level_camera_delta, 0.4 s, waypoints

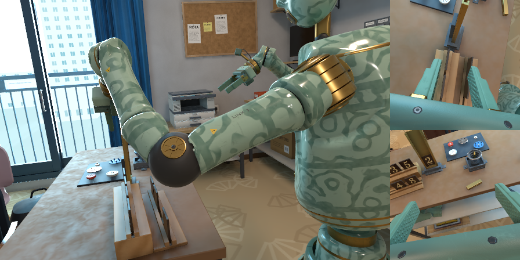R 114 79 1066, -83 54 -13, -15 1 99, 110. L -214 132 715, -15 82 56, 97 1 25, 40. Base. Camera 394, -1 22 98, 100 7 0

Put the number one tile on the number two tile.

R500500500500500500500 L538571359498496499500 B500500500
